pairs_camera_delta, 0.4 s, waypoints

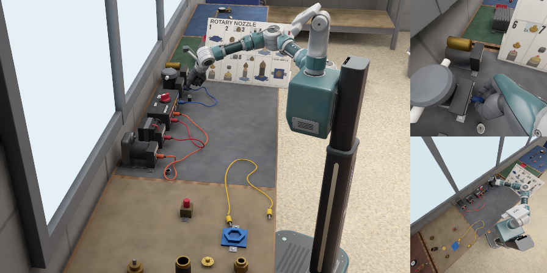R -88 -237 2481, -52 80 30, 21 -22 95, 0, tips 10 40 122, 15 64 126, 7 45 63, -10 43 56, -22 42 51. Base. Camera 1128, 0 -86 -52

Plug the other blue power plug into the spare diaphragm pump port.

position x=-14 y=+1 z=-8 rotation rx=-0.1 ry=-0.2 rz=+0.4 thumb thumb_x=+10 thumb_y=+32 thumb_z=-18 index index_x=+9 index_y=-44 index_z=-23 middle middle_x=+0 middle_y=+0 middle_z=+0 ring ring_x=-1 ring_y=+0 ring_z=+0 little little_x=+0 little_y=+0 little_z=+0 | base forward=+0 left=+0 turn_left=+0.0
